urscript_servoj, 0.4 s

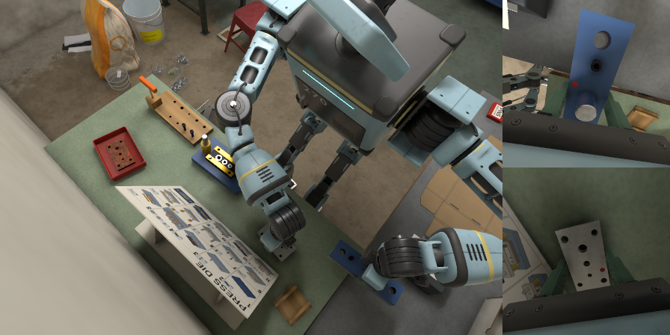R joints 106 -15 -98 61 -95 82 -8, 461 155 26, -1 -1 -100, -100 7 1, 60. L joints 128 84 -113 129 -95 81 -38, 361 387 85, 1 0 -100, 99 11 1, 56. Torso joints 425. Base. Camera 690 226 938, -34 -29 -89, -72 70 4
servoj([1.8428, -0.2702, -1.7064, 1.0663, -1.6552, 1.4226, -0.1428]) # right
rq_move(116) # right
servoj([2.2353, 1.4665, -1.9703, 2.2519, -1.6642, 1.4174, -0.6696]) # left
rq_move(125) # left
set_torso([0.425])
set_base([0.000, 0.000, 0.0000])

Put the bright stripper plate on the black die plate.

servoj([1.9535, -0.0839, -1.6324, 1.3499, -1.5972, 1.5029, -0.1013]) # right
rq_move(139) # right
servoj([2.2491, 1.4693, -1.9568, 2.2614, -1.6490, 1.4388, -0.6647]) # left
rq_move(149) # left
